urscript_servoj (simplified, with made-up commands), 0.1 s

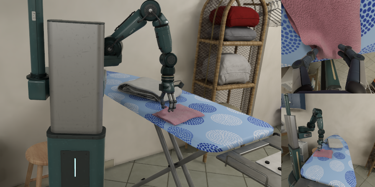R joints 58 36 36 128 159 -14 -100, 91 -392 942, -9 -5 -99, -89 -44 10, 47, tips 0 -32 122, 10 30 123, -10 30 123. Torso joints 788. Camera -1167 -163 1385, 95 -8 -29, -6 -100 6
servoj([1.0188, 0.6360, 0.6286, 2.2313, 2.7684, -0.2403, -1.7537])
rq_move(141)
set_thumb([0.000, -0.032, 0.122])
set_index([0.010, 0.030, 0.123])
set_middle([-0.010, 0.030, 0.123])
set_torso([0.788])

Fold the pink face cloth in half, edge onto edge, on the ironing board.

servoj([1.0279, 0.6152, 0.6016, 2.2374, 2.8071, -0.2426, -1.7795])
rq_move(140)
set_index([0.010, 0.030, 0.124])
set_middle([-0.010, 0.031, 0.123])
